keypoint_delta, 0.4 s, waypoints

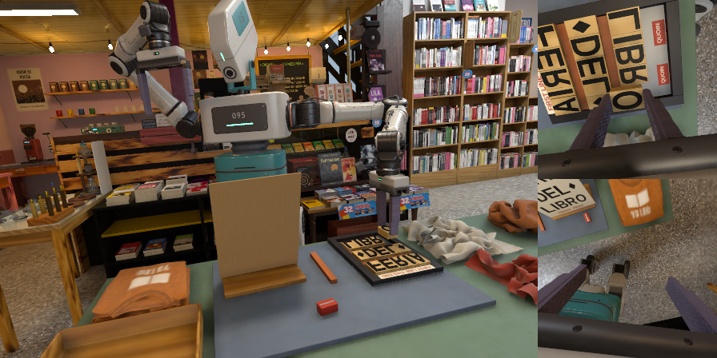R -295 -60 861, 0 100 0, -98 0 19, 128. L 333 342 797, 0 100 -1, -18 1 98, 50. Base. Camera 423, -2 20 98, 100 8 0

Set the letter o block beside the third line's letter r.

R500500500 L504508519499499496500500507 B500500500
